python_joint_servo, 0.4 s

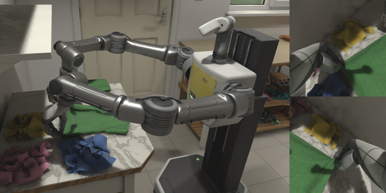R joints 89 49 -72 68 -102 75 -137, 755 -162 835, -17 1 -99, 98 -7 -17, 0, tips 18 47 132, 25 62 135, 6 59 134, -11 57 131. L joints 92 37 -72 59 -101 74 -141, 769 60 835, -17 1 -99, -98 7 17, 0, tips 18 -48 133, 25 -61 136, 6 -55 133, -11 -53 132. Torso joints 478. Base. Camera 730 913 1457, -29 -82 -49, -95 31 5
right.servo_j([1.559, 0.853, -1.260, 1.184, -1.775, 1.311, -2.389])
right.gripper.move(0.000)
right.move_thumb(0.018, 0.047, 0.132)
right.move_index(0.025, 0.062, 0.135)
right.move_middle(0.006, 0.059, 0.134)
right.move_ring(-0.011, 0.057, 0.131)
left.servo_j([1.610, 0.642, -1.260, 1.024, -1.771, 1.287, -2.467])
left.gripper.move(0.000)
left.move_thumb(0.018, -0.048, 0.133)
left.move_index(0.025, -0.061, 0.136)
left.move_middle(0.006, -0.055, 0.133)
left.move_ring(-0.011, -0.053, 0.132)
torso.move(0.478)
base.move(0.000, 0.000, 0.000)

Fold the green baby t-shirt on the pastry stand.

right.servo_j([1.553, 0.839, -1.262, 1.155, -1.778, 1.299, -2.405])
right.move_thumb(0.019, 0.059, 0.127)
right.move_index(0.023, 0.052, 0.131)
right.move_middle(0.006, 0.057, 0.133)
left.servo_j([1.604, 0.626, -1.259, 0.987, -1.768, 1.278, -2.489])
left.move_thumb(0.019, -0.063, 0.127)
left.move_index(0.022, -0.046, 0.130)
left.move_middle(0.006, -0.054, 0.133)
